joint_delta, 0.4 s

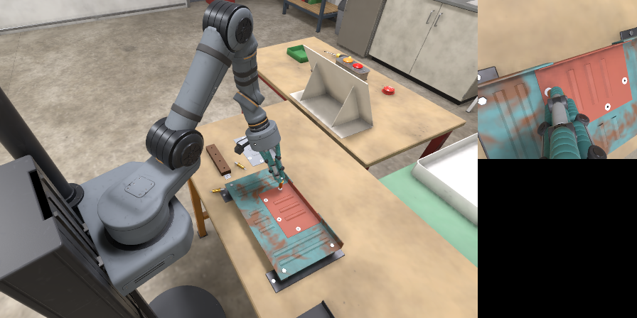R joints -22 12 36 133 -81 32 55, 512 -13 103, 12 -42 -90, 28 -85 44, 11. Torso joints 879. Base. Camera 29 -405 802, 44 55 -71, 78 -62 -1

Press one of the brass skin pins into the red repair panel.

R501500506499493497509489 B500500500
